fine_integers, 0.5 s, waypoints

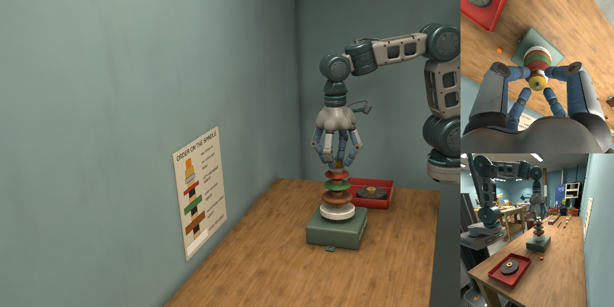R 514 170 240, 0 0 -100, 13 99 0, 44, tips 0 -32 158, 32 0 157, 0 32 157, -31 0 157. Base. Camera 217 1485 724, 41 -86 -32, -91 -41 -8
51421,17009,23990,-1968,-31349,-5,4447,0,-3190,15751,3221,0,15718,0,3157,15692,-3128,0,15694,0,0,0

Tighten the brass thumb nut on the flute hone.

51432,17023,24019,15358,-27389,14,4397,0,-3182,15754,3232,0,15713,0,3084,15682,-3138,0,15689,-3,1,0
